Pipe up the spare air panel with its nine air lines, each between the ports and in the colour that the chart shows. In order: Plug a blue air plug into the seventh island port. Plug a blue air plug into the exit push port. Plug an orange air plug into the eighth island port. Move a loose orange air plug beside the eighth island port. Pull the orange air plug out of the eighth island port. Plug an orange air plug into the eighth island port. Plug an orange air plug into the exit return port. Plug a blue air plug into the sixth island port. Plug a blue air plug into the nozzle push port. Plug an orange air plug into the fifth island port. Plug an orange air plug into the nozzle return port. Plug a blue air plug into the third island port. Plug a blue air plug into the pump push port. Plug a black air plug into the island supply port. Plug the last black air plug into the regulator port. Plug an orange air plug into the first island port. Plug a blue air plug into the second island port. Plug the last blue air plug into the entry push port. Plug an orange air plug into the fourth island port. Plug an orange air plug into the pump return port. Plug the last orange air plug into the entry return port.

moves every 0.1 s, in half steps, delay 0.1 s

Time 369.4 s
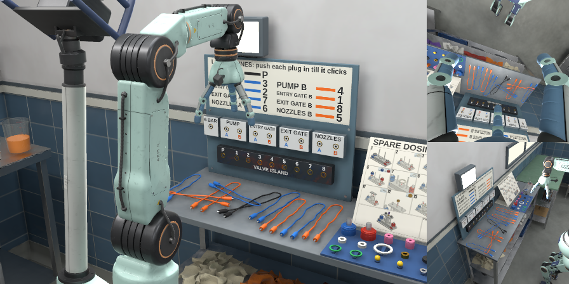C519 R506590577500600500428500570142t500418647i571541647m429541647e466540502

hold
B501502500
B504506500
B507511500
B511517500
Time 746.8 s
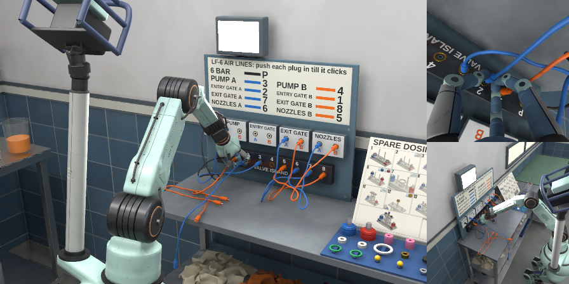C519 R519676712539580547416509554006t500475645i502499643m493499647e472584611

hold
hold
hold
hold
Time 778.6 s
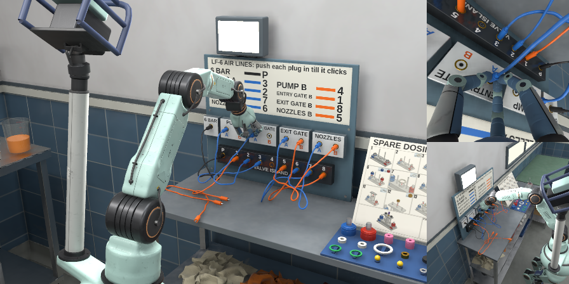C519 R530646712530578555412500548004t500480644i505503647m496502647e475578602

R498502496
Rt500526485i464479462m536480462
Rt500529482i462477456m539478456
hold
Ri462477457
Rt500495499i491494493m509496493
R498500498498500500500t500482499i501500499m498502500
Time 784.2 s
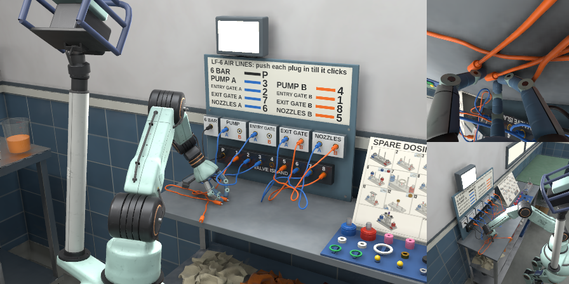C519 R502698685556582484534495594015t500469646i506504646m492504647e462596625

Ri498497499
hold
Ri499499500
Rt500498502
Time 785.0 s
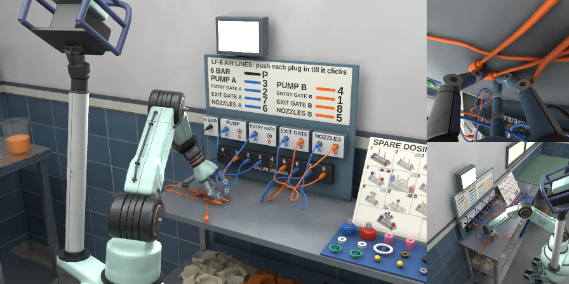C519 R502698684556582484534496594012t500470647i505502647m492503649e462597625

hold
Rt500506500
Rt500514495i483491488m521490486
Rt500527487i469483471m536482468
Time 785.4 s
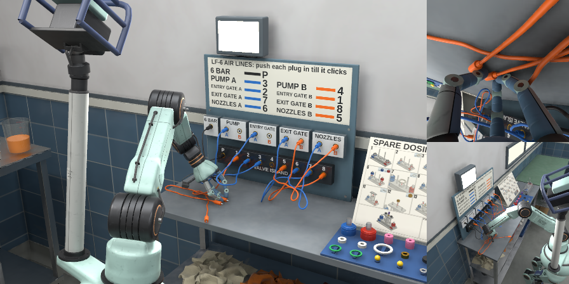C519 R502698685555582484534496594009t500474647i504501647m493502649e462597625

Rt500536479i460478454m544477451
hold
Ri461479456m543480454
Rt500532481
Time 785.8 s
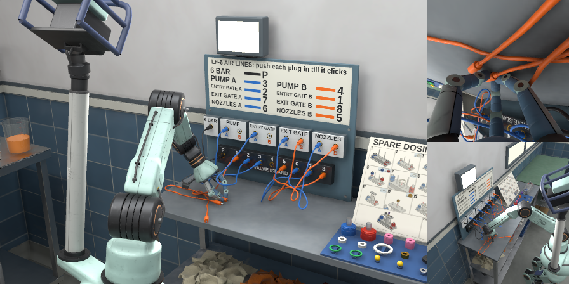C519 R502698685556582484534495594005t500477645i503500646m494498648e462597625

hold
R502506502
R502492498
R505478485500502500500
R516470456t500530483i462479460m541481458
R525474427498502500500t500525488i467482469m537484467
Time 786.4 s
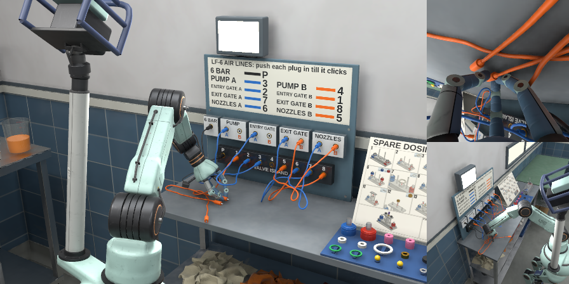C519 R503695682555582484534496594005t500477645i503501646m494498648e463592622

R535476408498498500500t500523489i469483472m535485470
R542480403498492502500
R551478406496484504500t500526486i465481466m538483464
R559474413497474508500t500523488i468483471m535485469
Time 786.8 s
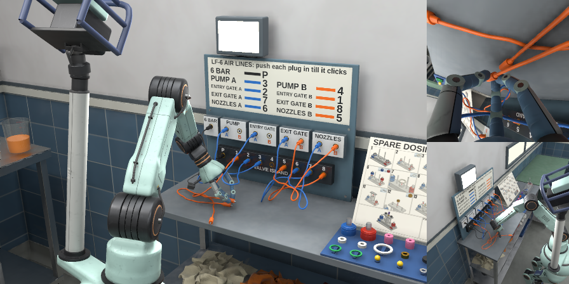C519 R510691665555582485532496595006t500477645i503501647m494499648e466582612

R562474421497464512500
R559474428497456512500t500525487i467482469m537484467
R550472441497450512500t500528485i464480464m539482462
R539472454497446512500t500531482i462479458m542481456
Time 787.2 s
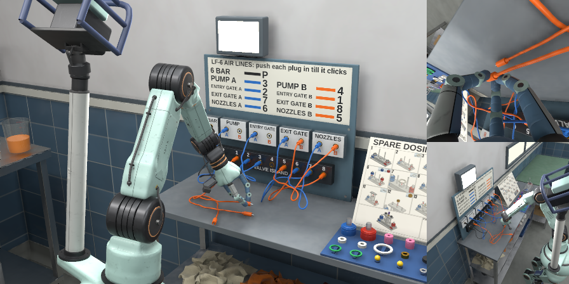C519 R524685646551586499502500600006t500477645i503501647m494499648e470568589

R526472479495446509500t500532481i460478455m543480453
R517472504494448505500
R517474526494450503500t500530483i462479459m541481457
R520476542496452502500t500524488i467482469m537484467
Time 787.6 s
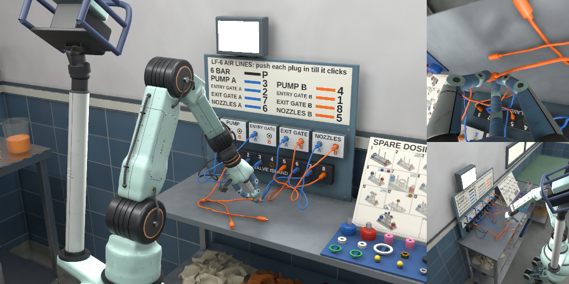C519 R529679644542589515463502593005t500477645i503501647m494499648e470564581

R523478552496454500500t500523489i469483472m535485470
R524482558496456498500
R519486568498456498500
R514488577500456496500i469482471
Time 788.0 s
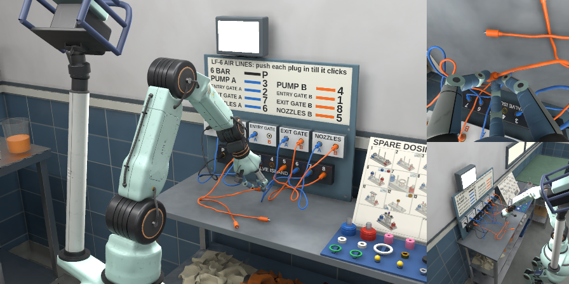C519 R534675656535590526434504575006t500477645i503501647m494499648e473567584

R505492588501456492500t500526486i466481466m538483464
R496494597505460489500t500529483i463479460m541481458
R500498600511464489500t500532480i461478455m543480453
R510502599513470491500
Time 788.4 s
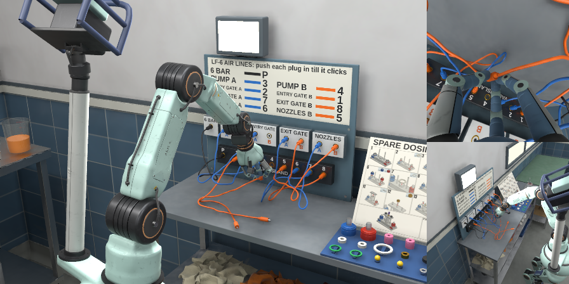C519 R534673676530588538415507552005t500477645i503501647m494499648e477572593

R523510590511480493500t500532481
R530514579509486493500
R526512556
R517508528
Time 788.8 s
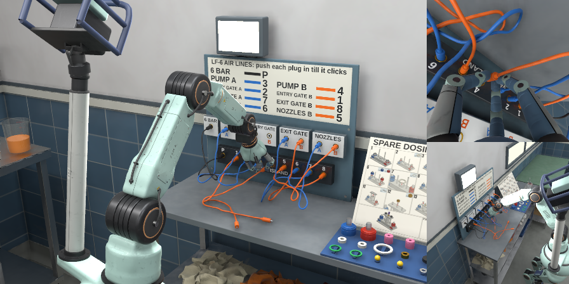C519 R539675695529583548409509540005t500478645i503501647m494499648e482581602

R509502511t500529483i462479459m541481457
R504502504502500500500t500524488i467481469m537484467
R500500500t500522489i469482471m535485469
hold
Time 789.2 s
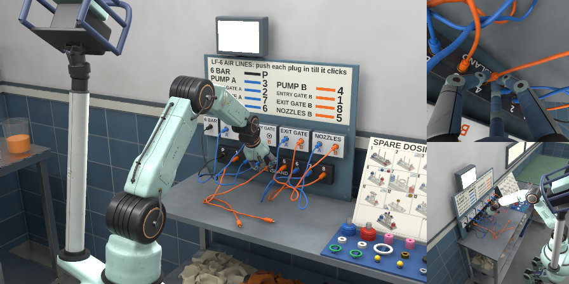C519 R541675697529583548409508540005t500477645i503501647m494499648e483582603

hold
hold
hold
R507500507502496500500
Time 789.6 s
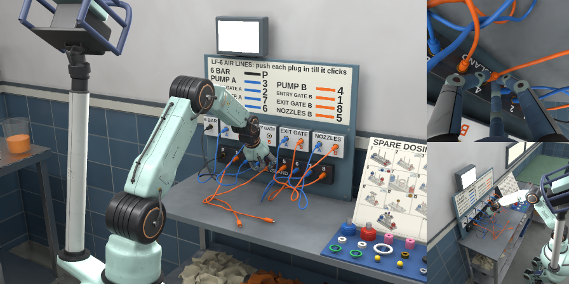C519 R541675697529583549409508540005t500477645i503501647m494499648e483582603

R512498515502492498500
R512500515
R509500513
R507500509
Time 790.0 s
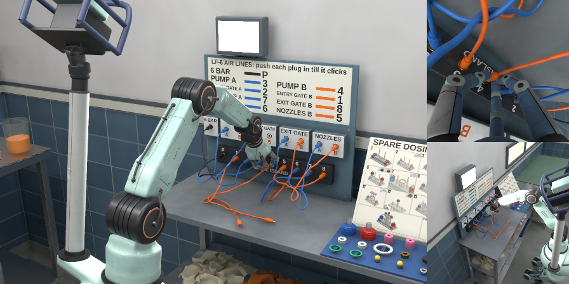C519 R543675700528582550407509536005t500477645i503501647m494499648e484584605

R505500510
R507500509t500524488i467481469m537483467
R507502511t500527485i464480463m539482461
Rt500530482i461478457m542480456
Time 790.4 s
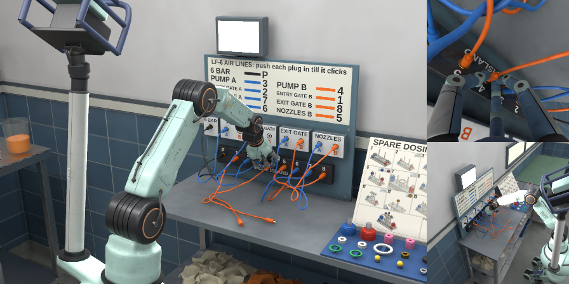C519 R544675701528582550407509537005t500477645i503501647m494499648e485585605

Rt500531481i460478454m543480453
R505502508
Ri460477455
hold
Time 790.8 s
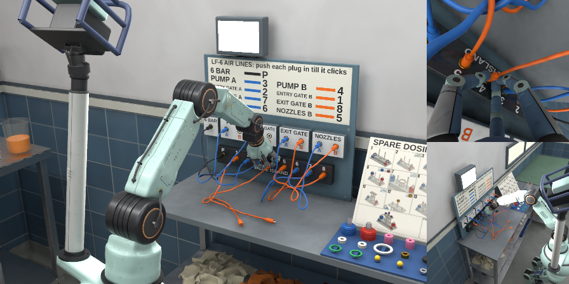C519 R544675702528582550407509537004t500478644i503502647m494499648e485586606

R505502510
R507502511
R507502511t500530482
R509502511i460477454
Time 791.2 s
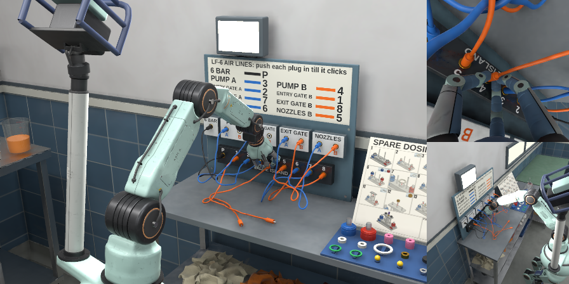C519 R544675702528582550407509537004t500479644i503502647m495500648e485586606

R509504513
R510504515t500529483
hold
hold
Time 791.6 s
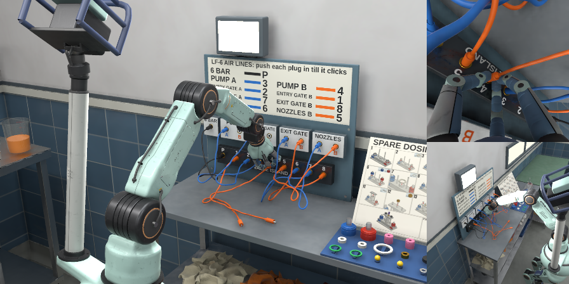C519 R545675703528582550407509537004t500479644i503502647m495500648e486587607

R503502506
R500500502
R498500500
R498500498
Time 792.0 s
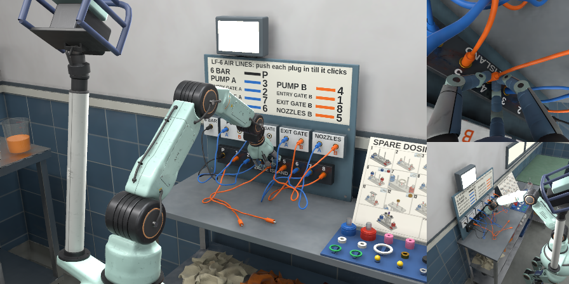C519 R545675703528582550407509537004t500479644i503502647m495500648e485586606

R498500498
Rt500525487i464479463m539481462
Rt500521490i468481470m535484469
Rt500524487i465480465m538482464
Rt500505497i481489484m522492484
Rt500488500i502501498m499505499
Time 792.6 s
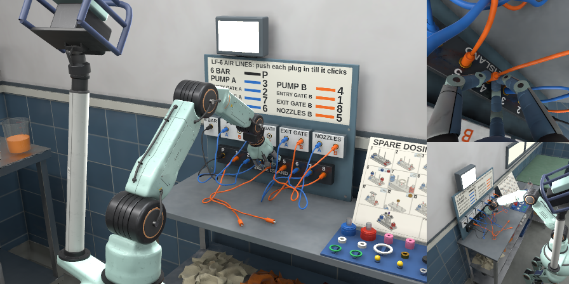C519 R545675703528582550407509536005t500478644i503502647m494499648e485586606

Rt500485499
Rt500484499
Rt500495501
Rt500503502
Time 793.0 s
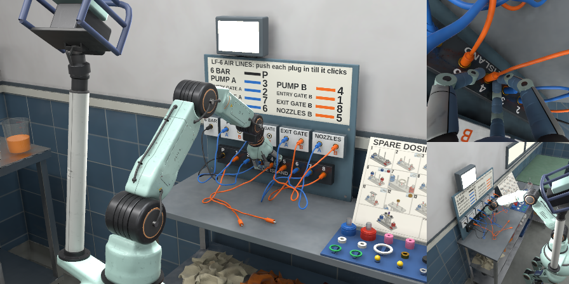C519 R544675702528582550407509536018t500464644i506504646m492503647e485586606

Rt500507502
hold
Rt500502501
hold
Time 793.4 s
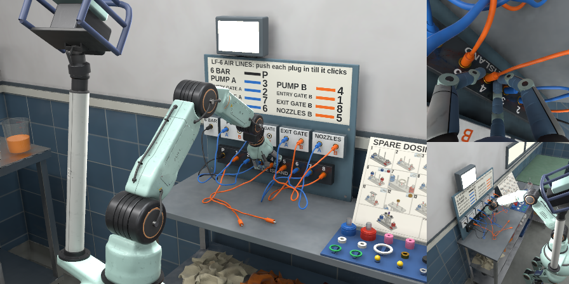C519 R544675702528582550407509537016t500468646i506504646m492504647e485586606

hold
hold
R495488490
R488474481
R472462459
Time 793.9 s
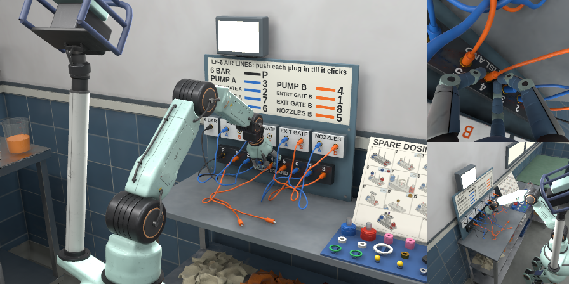C519 R543673700528582550407509537016t500468647i506504646m492504647e484583604

R455456438500502502500
R450462427499512506500
R456474424499524510500
R467484433499538512500
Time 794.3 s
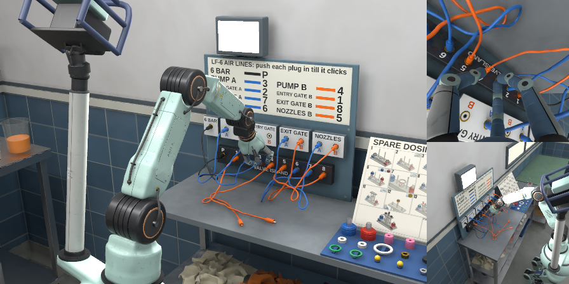C519 R535666688529582549410507542016t500468647i506503646m492504647e478574595

R476488442499548514500
R483490448501552514500
R487494447501552514500
R489496449501556510500
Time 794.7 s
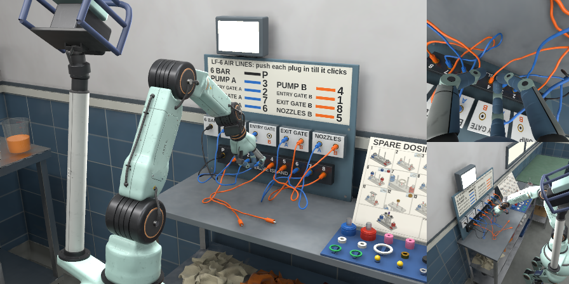C519 R530663673537585537433497574016t500468647i506503646m492504647e470566585

R491498451501558506500
R497504452502560502500
R505510451502562500500
R513516450500564498500
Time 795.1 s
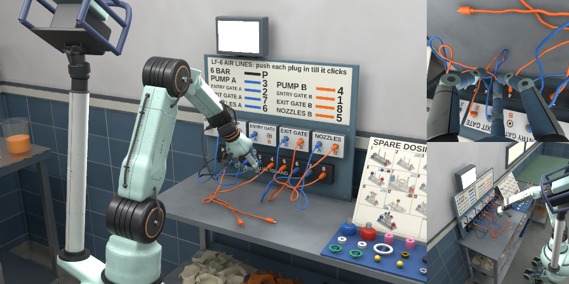C519 R529663663546586522466494594016t500468647i506503646m492504647e468565583

R519524446500568498500
R523530445500572496500
R527538445499574494500
R531552449497570494500
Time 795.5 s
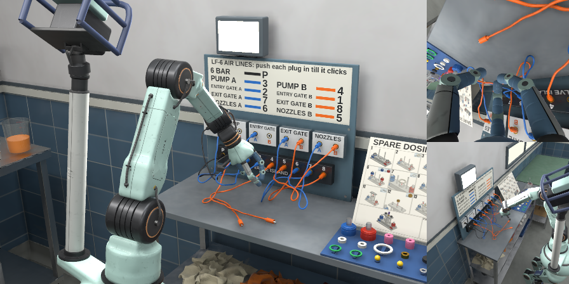C519 R534670649553584492524494597016t500468647i506503646m492504647e471569590

R533566452497564494500
R532580461497554494500
R525584471498538496500
R516568482498522496500
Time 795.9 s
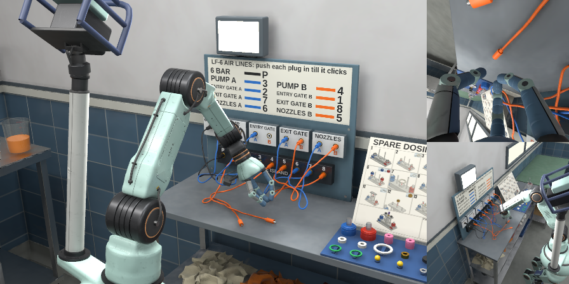C519 R540684640549583472557494582016t500468647i506503646m492504647e477576598

R507544493
R502520500
hold
hold
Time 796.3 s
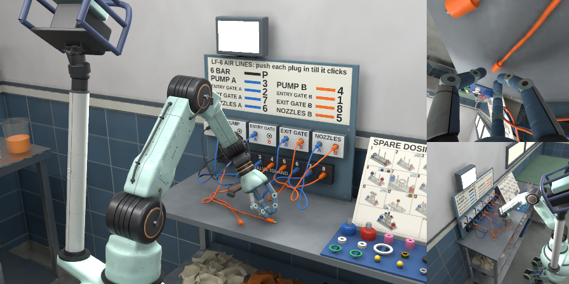C519 R542692639548582468562494578016t500468647i506503646m492504647e481582604

hold
R500510502
R498520504500502502500
R498522504
R498520502
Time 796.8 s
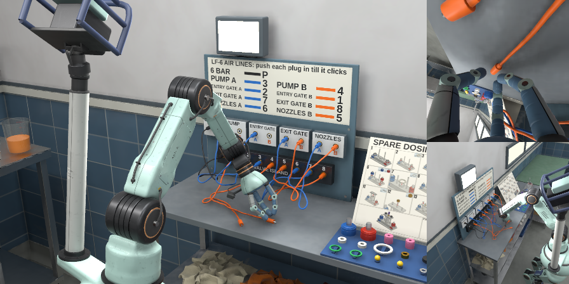C519 R541695639547582468563495578016t500468647i506503646m492504647e482584606

R498522498
R498522498
R500516498
hold
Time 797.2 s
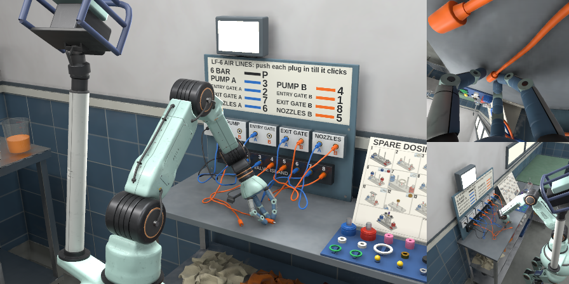C519 R541698639547582467563495578015t500469646i506504646m492504647e483585607

Ri499499499
Rt500498502
Rt500503501i498499501m505498499
hold
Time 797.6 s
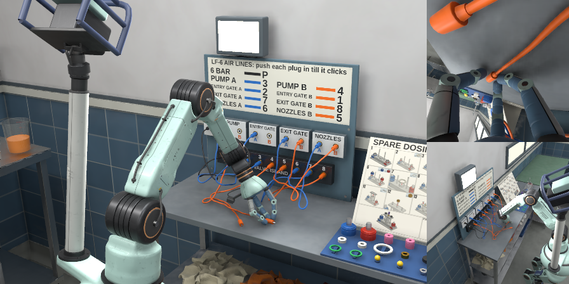C519 R541698639547582467563496578014t500469646i505503645m492504647e483586607

Rt500504500i498499501
Rt500504500
Rt500505500
hold
